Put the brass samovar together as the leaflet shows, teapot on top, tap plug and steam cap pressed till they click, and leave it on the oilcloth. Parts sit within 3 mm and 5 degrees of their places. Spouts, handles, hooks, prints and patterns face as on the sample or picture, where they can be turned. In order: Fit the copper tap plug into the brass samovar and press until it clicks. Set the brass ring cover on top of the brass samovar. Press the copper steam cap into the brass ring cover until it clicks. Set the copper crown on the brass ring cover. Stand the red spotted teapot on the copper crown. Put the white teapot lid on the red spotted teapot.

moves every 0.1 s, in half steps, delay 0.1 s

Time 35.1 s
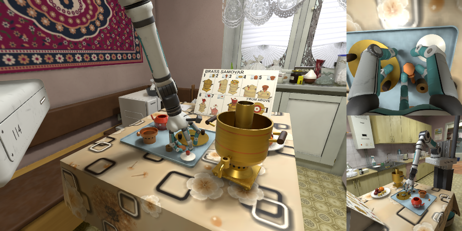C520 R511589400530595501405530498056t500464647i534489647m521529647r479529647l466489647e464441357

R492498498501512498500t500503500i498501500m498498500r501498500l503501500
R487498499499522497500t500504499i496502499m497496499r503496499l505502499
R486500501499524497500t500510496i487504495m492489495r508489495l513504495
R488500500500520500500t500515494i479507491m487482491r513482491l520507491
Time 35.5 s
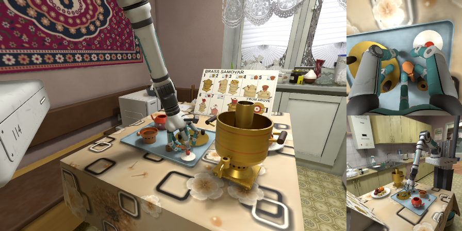C520 R509589400531595496406532510046t500469645i529491645m518525645r482525645l471491645e462441358

R494498499500512500500t500498501i502499501m502502501r499502501l497499501
Ri509497504m505508504r495508504
Rm506512505r494512505
Rm503506502r497506502
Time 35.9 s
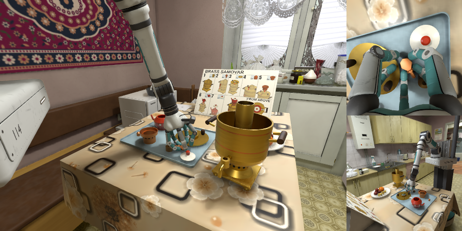C520 R508589400531595495406532515049t500468646i529490646m519526647r481526646l470490646e462442359

Rm500501500r500501500
Rm498498500r502498500
Rm497496501r503496501
Rm497496501r503496501
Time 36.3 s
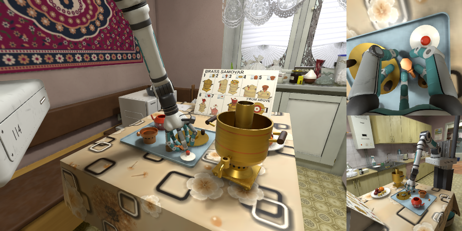C520 R508589400531595495406532515048t500467646i531490646m519526647r482526647l469490646e462442359

Rm497496501r503496501
Rm497496500r503496500
Rm497496500r503495500
Rm496496500r503496500
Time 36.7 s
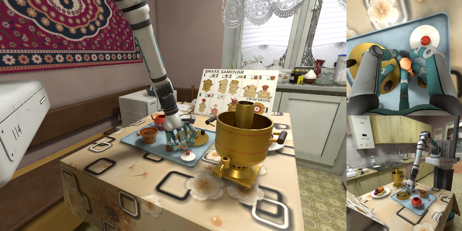C520 R508589400531595495406532515042t500467646i531490646m516521648r484521648l469490646e462442359

Rr504496500
Rm495497500r505497500
Rm494498500r507498500
Rm493499500r508499500
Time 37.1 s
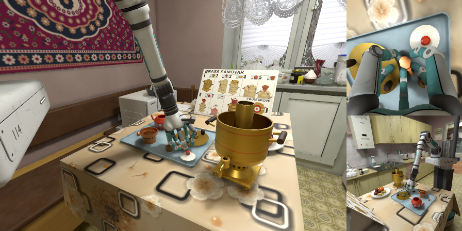C520 R508589400531595495406532515039t500467646i531490646m516519649r484518649l469490646e462442359

hold
hold
R500498496m494495499r507495498
R502492497m493497499r509495498
R501484498r509496498
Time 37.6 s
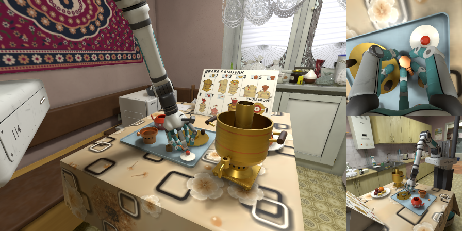C520 R508588400531595495406531515037t500467646i531490646m516518651r485517650l469490646e462441358

R499476497r508499498
R497470496m492497498
R498468499m492496498r507500499
R498478499
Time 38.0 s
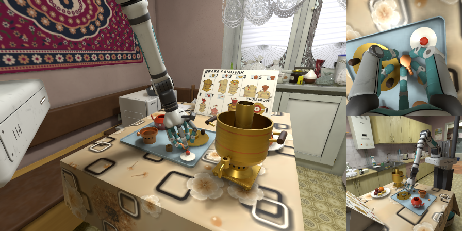C520 R508584400531595495406532515036t500467646i531490646m516518652r486515650l469490646e460437356

hold
hold
hold
R498486503501500503500
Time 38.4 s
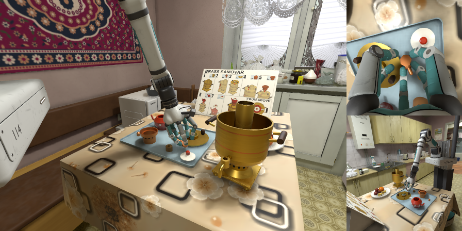C520 R508582400531595495406532515036t500467646i531490646m516517652r485516651l469490646e460437356

R497472514
R491466536502500505500
R485468556502500508500
R484472566501502510500
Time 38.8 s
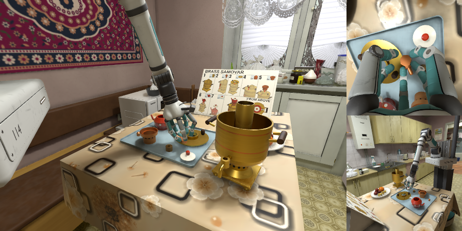C520 R507577406528596495405529515036t500467646i531490646m516517652r485516651l469490646e458435356

R485482565501502510500
R490500547502500508500
R492516527
R497524510
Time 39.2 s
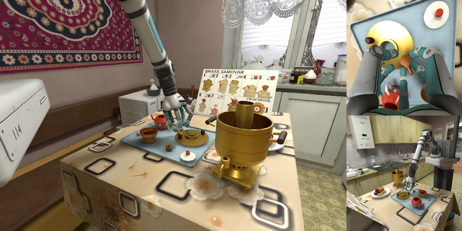C520 R504575418522597496404523516036t500467646i531490646m516517652r485516651l469490646e457440360

R499524502
R499522497
R499518497
R498514499
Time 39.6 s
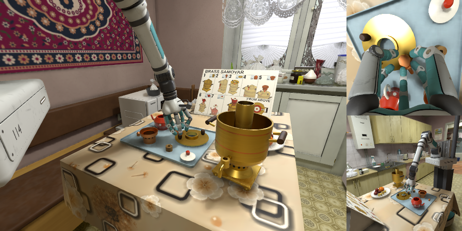C520 R504581419522597496404522516036t500467646i531490646m516516652r486516651l469490646e458443362

R499514497
R499512497
R499508497
R499504497
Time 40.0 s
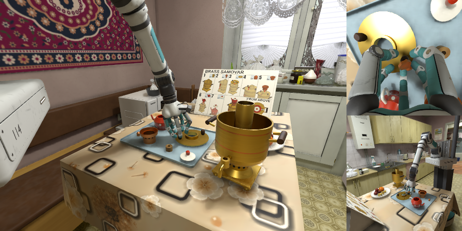C520 R504584419522597496404523516036t500467646i531490646m516516652r486516651l469490646e459445363

R499502497
hold
R501498498
R499490497
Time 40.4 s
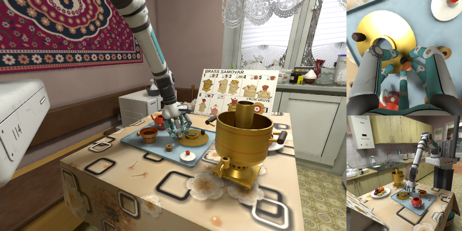C520 R504585419522597496404523516036t500467646i531490646m516516652r486516651l469490646e459446363

R499482497
R498476499
R498474499
R497480498
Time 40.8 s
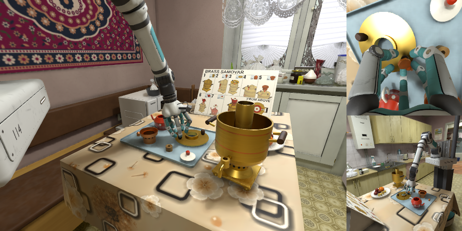C520 R504581419522597496404523516036t500467646i531490646m516516652r486516651l469490646e458443362

hold
R499496497
hold
R501496498
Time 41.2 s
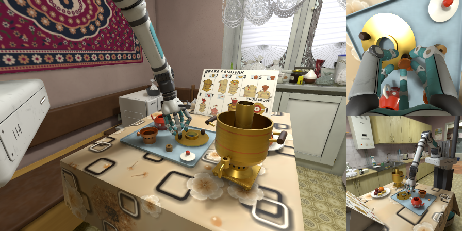C520 R503580419522597496404523516036t500467646i531490646m516516652r486516651l469490646e458442361

R499486497501500498500
R497478494501498494500
R492478489501496489500
R491484483502494485500
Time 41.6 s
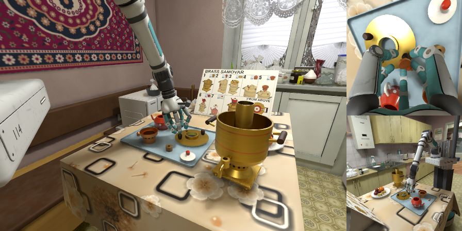C520 R503577418526596497405526515036t500467646i531490646m516516652r486516651l469490646e456439360

R488490480504490477500
R484494475504488472500
R482494474503488470500
R483496477501488469500
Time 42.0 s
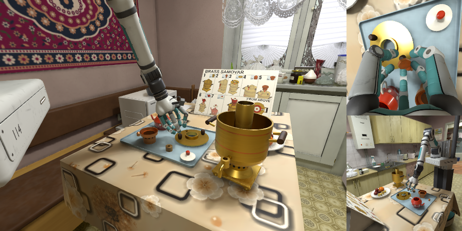C520 R500575414543590502410543508036t500467646i531490646m516516652r486516651l469490646e450434360

R484498475502488467500
R484498475503488463500
R484496475503488463500
R484496475501488462500
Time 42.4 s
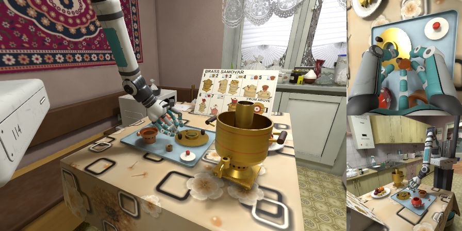C520 R497575409564576508423564501036t500467646i531490646m516516652r486516651l469490646e444435362

R485496473501490462500
R482496474501490462500
R482498474499490465500
R483500472498492467500
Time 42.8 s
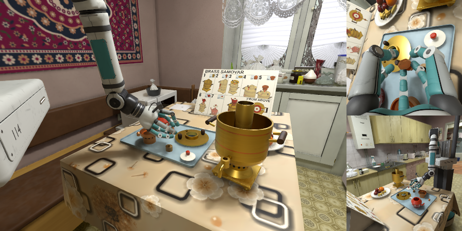C520 R494574404582556513444583496036t500467646i531490646m516516652r486516651l469490646e438441368

R485500473498494471500
R488502477497496476500
R491508483498496483500
R494516490500498488500
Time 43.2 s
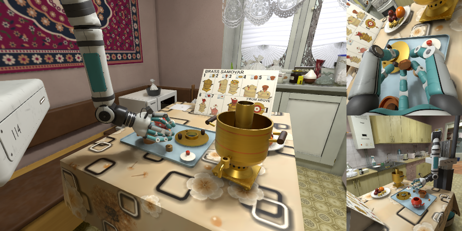C520 R492575400590541516459591492036t500467646i531490646m516516652r486516651l469490646e434449373

R497514494
hold
hold
R499498497502500505500
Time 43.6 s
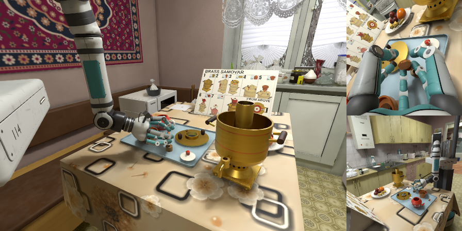C520 R492577399591539516462592492036t500467646i531490646m516516652r486516651l469490646e433452374

R497500496502500513500
R497502496
R499502497
R499506497
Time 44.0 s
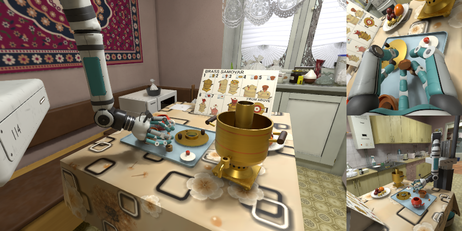C520 R492578399588544516457590493036t500467646i531490646m516516652r486516651l469490646e434450373

R499506497
R499508497
R499510497
R499510497
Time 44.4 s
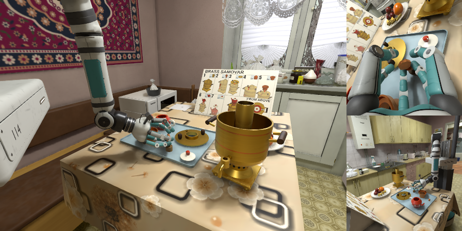C520 R492580399588544516457590493036t500467646i531490646m516516652r486516651l469490646e434452374

R499508497
R501508498
R499508497
hold
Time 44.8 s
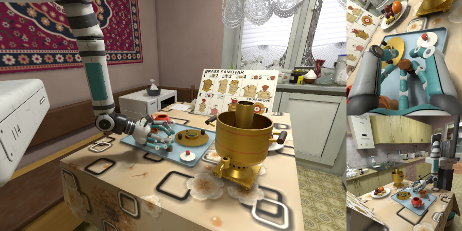C520 R492582399588544516457590493036t500467646i531490646m516516652r486516651l469490646e434454375

hold
hold
Rm502505500r497505500
Rr498505500
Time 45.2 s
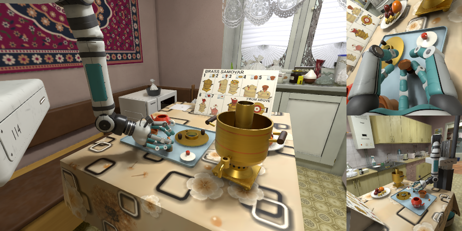C520 R492583399588544516457590493037t500467646i531490646m516517652r485517652l469490646e434454375

Rm501506500r498505500
Rm501506500r498505500
Rm501506500r497505500
hold
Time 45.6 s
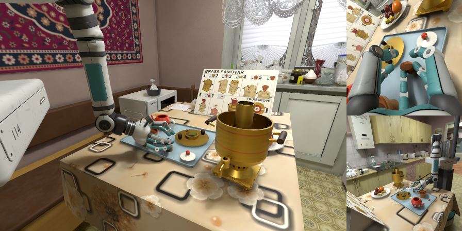C520 R492582399588544516457590493044t500467646i531490646m518521651r482523651l469490646e434454375

Rm501506499r497504499
Rm502506499r496504499
Rm503507500r498502500
Rm505509502
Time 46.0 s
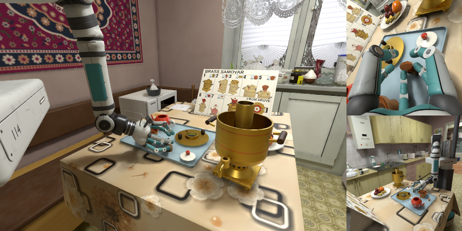C520 R492582399588544516457590493051t500467646i531490646m520525650r478527651l469490646e434454375

R500498500m503504502r501499501
Rm500499501
R497496496m496497495r502500495
R485482494t500497500i503499500m498500495r500503495l497499500
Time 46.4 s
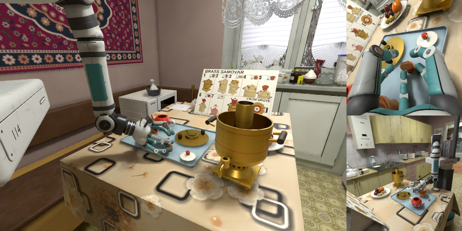C520 R492582399588544516457590493052t500467646i531490646m522528650r480526650l469490646e434454375

R472470493t500494500i506498500m501504496r497506496l494498500
R470468492503502502500
R477476492508504507500
R489480491511508509500
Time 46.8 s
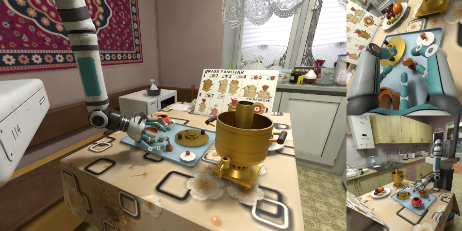C520 R486577398588545516455589496061t500461646i537488646m522531646r477531646l463488646e430448373

R496484491516510509500
R499482490519512511500
R499480486522514514500
R500478484525516516500
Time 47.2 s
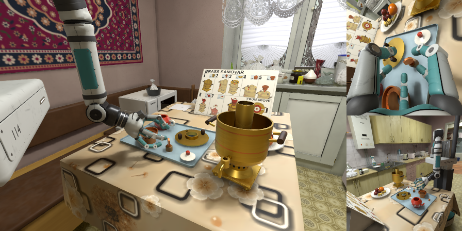C520 R485574396585551515448584512062t500461646i537488646m523532646r477532646l463488646e430441369

R500480484527518517500
R502480485526518519500
R503480483526520519500
R504480484526520519500
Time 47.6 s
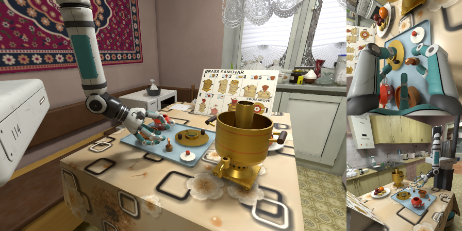C520 R485570393580559515440572535062t500461646i537488646m523532646r477532646l463488646e433433364

R503482486524522518500
R504482484524522518500
R503482486525522516500
R503482486524524518500
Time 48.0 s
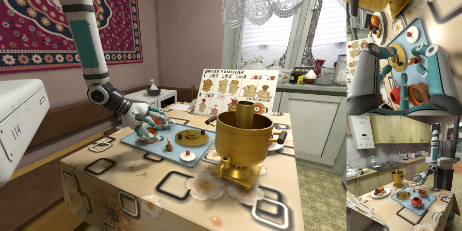C520 R486567390573566514439555557063t500461646i537488646m523532646r477532646l463488646e435426358

R503482486523524517500
R503482486523524517500
R504484484523526517500
R505484487522526519500
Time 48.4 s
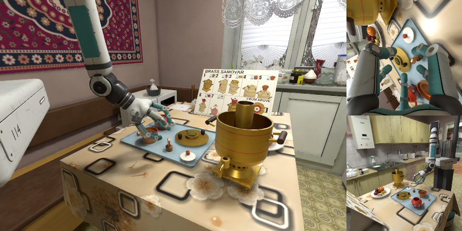C520 R487563387567573513446536576063t500461646i537488646m523532646r477532646l463488646e437420351

R505484487520526518500
R505484487518528517500
R506484485518528517500
R505484487519528515500
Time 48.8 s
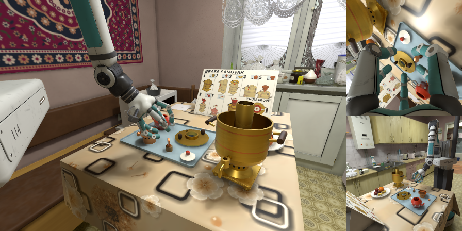C520 R488561385559580511459518589063t500461646i537488646m523532646r477532646l463488646e439415345

R505486487519528515500
R504486489515526515500
R504488489513522514500
R504490493510518510500
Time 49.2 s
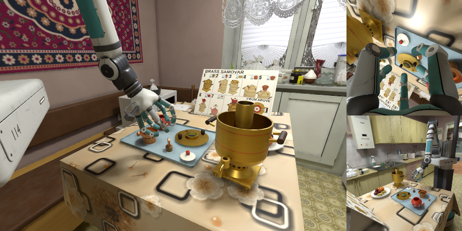C520 R488558383552585510476504597063t500461646i537488646m523532646r477532646l463488646e440411339

R504492493509516509500
R504494497508514507500
R504496500508514507500
R503500502507514508500
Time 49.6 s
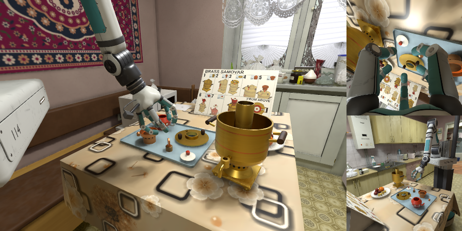C520 R489557383548587509487497599063t500461646i537488646m523532646r477532646l463488646e441410337

R502502505507516508500
R501504507509520509500
R500506509509524512500
R501508510512528516500
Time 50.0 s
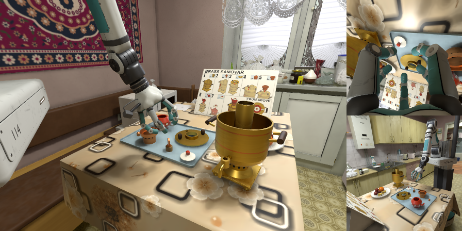C520 R489558385543590508503490599063t500461646i537488646m523532646r477532646l463488646e443411338

R501510510512532516500
R500510512512534516500
R499510511510532515500
R499510511510532515500
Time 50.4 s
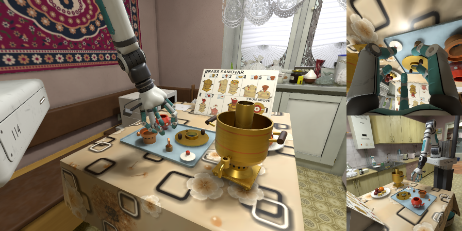C520 R489561388534594506528484595063t500461646i537488646m523532646r477532646l463488646e446413340

R499510511509532517500
R500510512507534516500
R500510512507534516500
R498512512507534516500
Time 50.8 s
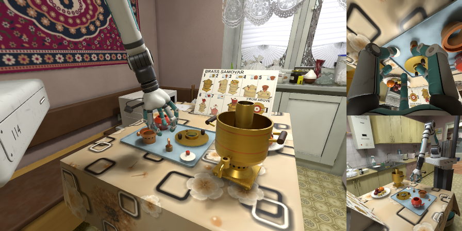C520 R489564391524597504552483584063t500461646i537488646m523532646r477532646l463488646e449416342

R499512513506534515500
R501510514504534514500
R502512513504534514500
R502514513504536514500
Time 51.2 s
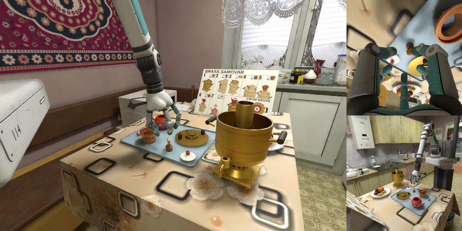C520 R490567394515599503573487567063t500461646i537488646m523532646r477532646l463488646e452419344

R502514513504534514500
R501512514502532513500
R502512513500530512500
R504510509500524509500
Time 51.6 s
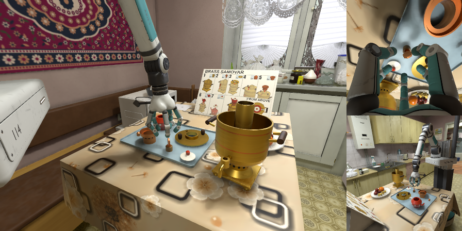C520 R490570397506600501588494547063t500461646i537488646m523532646r477532646l463488646e455424347

R506508506501518507500
R507506504501516507500
R506508501499516506500
R506512501500512504500
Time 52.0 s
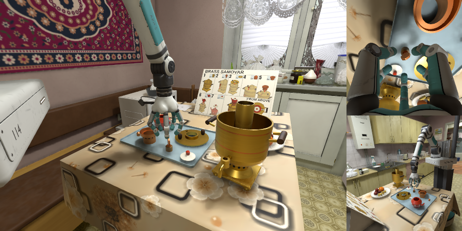C520 R491572399501600500594499535063t500461646i537488646m523532646r477532646l463488646e458427349

R504516497501506503500
hold
R499502497500502500500
hold
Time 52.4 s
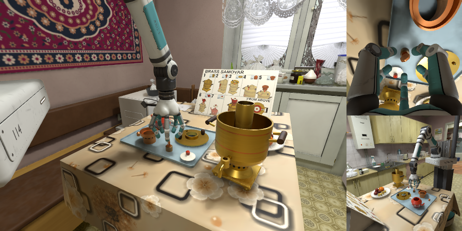C520 R492575399499600500595501531063t500461646i537488646m523532646r477532646l463488646e460428350

hold
R498508499501508498500t500501500i499500500m499499500r501499500l501500500
R497518498501514498500t500505500i496501500m497496500r503496500l504501500
R497528498501512498500t500508500i492503500m495493500r505493500l508502500
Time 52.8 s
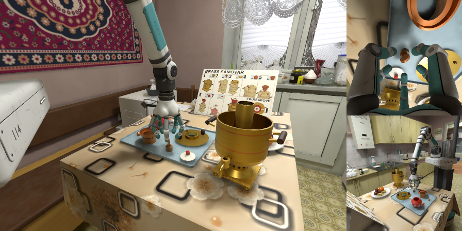C520 R491577399500600500597500526060t500462646i536488646m522531646r478531646l464488646e460430351

R499532497t500505500i496502500m497496500r503496500l506502500
R499528497t500505500i496502500m497496500r503496500
R499522497t500501500m499499500r501499500
Rt500505498i492502497m495493497r505493497l507503497
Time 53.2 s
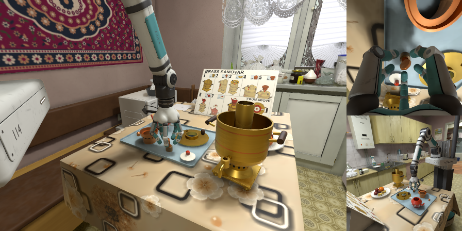C520 R491583399500600500597499524047t500469646i531490646m518525647r481525647l469490646e461434353

R499502497t500501500i499500500m500499500r501499500l501500500
Ri499500500m500499500r501499500
Rt500506498i491503497m495493497r505493497l508503497
Rt500507502i485505494m497496501r503496501l514505494
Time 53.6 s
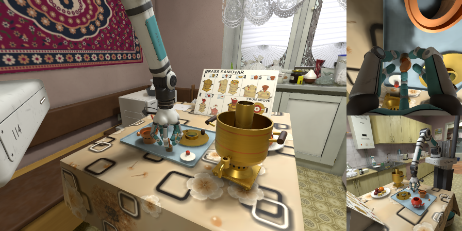C520 R491584399500600500597499524039t500472646i526492645m516522645r484522645l473491645e461434353

Rt500509500i487504494m497496500r503496500
Rt500510499m496495499r504495499
Rt500511498m495493497r505493497
Rt500511497m495493497r505493497
